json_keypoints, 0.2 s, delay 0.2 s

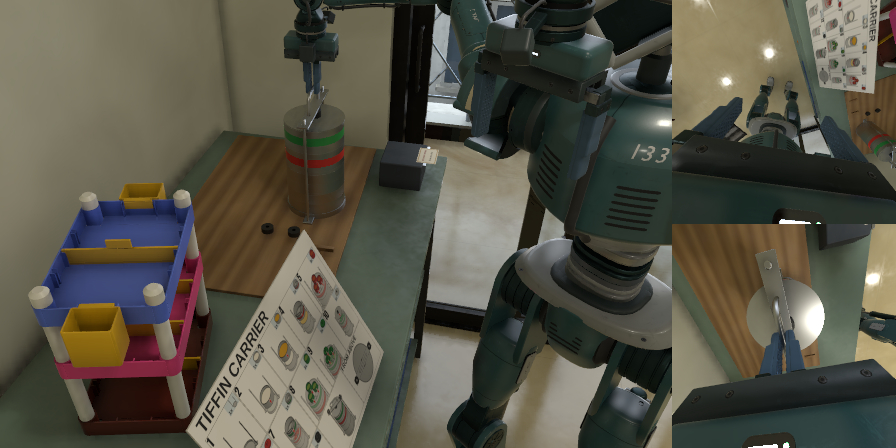R 54 -699 322, -1 0 -100, -59 81 0, 7. L 352 16 586, 0 0 -100, 0 -100 0, 110. Base. Camera 889 318 916, -53 -60 -60, -74 67 -1
{"right": {"points": [55.0, -699.0, 441.6, 61.9, -710.3, 321.6, 46.1, -688.6, 321.7]}, "left": {"points": [352.1, 16.5, 706.5, 352.1, -48.6, 586.5, 352.0, 81.4, 586.4]}, "base": [0.0, 0.0, 0.000]}

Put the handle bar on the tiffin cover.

{"right": {"points": [54.8, -699.1, 441.6, 66.8, -717.4, 321.6, 41.0, -681.9, 321.6]}, "left": {"points": [352.2, 16.3, 706.3, 352.3, -48.8, 586.3, 352.2, 81.2, 586.2]}, "base": [-0.1, -0.1, 0.000]}
